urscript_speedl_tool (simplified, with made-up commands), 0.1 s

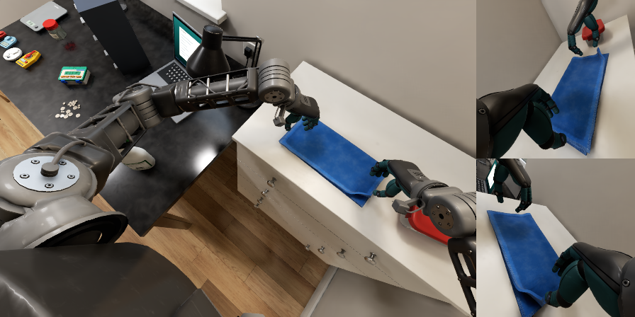R 389 544 138, -1 100 -1, 18 1 98, 40, tips 15 19 124, 21 74 125, 4 74 125, -13 75 121. L 187 545 317, 1 100 0, -99 1 -12, 41, tips 15 -19 124, 21 -75 126, 4 -75 125, -13 -75 122. Base. Head 47 69. Camera 807, 0 93 36, 100 0 0

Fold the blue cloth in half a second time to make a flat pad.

right: speedl(in_tool([-0.132, 0.075, -0.086, -0.01, 0.02, 0.07]), a=5)
right: rq_move(144)
right: set_thumb([0.000, -0.011, 0.000])
right: set_index([0.000, 0.000, 0.000])
right: set_middle([-0.001, 0.011, 0.000])
right: set_ring([0.000, 0.000, 0.000])
left: speedl(in_tool([-0.067, 0.074, -0.094, 0.02, -0.01, -0.11]), a=5)
left: rq_move(141)
left: set_thumb([-0.001, 0.011, 0.000])
left: set_index([0.000, -0.009, 0.000])
left: set_middle([0.000, -0.009, 0.000])
left: set_ring([0.000, -0.009, 0.000])
set_base([0.000, 0.000, 0.00])
set_head([0.00, 0.00])
